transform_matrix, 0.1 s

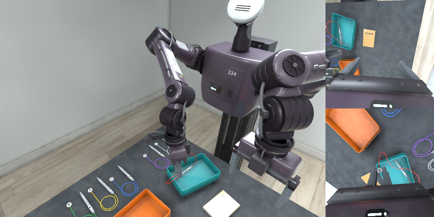R 513 119 103, 4 23 -97, -53 -82 -22, 14. L 483 344 251, 0 0 -100, 0 100 0, 110. Camera 850 425 658, -55 -64 -54, -76 65 1
right matrix: 0.847 -0.529 0.043 0.513 -0.524 -0.820 0.231 0.119 -0.086 -0.218 -0.972 0.103; gripper: 0.014
left matrix: -1.000 0.000 -0.002 0.483 0.000 1.000 -0.002 0.344 0.002 -0.002 -1.000 0.251; gripper: 0.110

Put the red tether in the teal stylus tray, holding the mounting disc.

right matrix: 0.852 -0.522 0.043 0.482 -0.518 -0.829 0.211 0.139 -0.074 -0.202 -0.977 0.078; gripper: 0.000
left matrix: -1.000 0.000 -0.001 0.483 0.000 1.000 0.000 0.343 0.001 0.000 -1.000 0.251
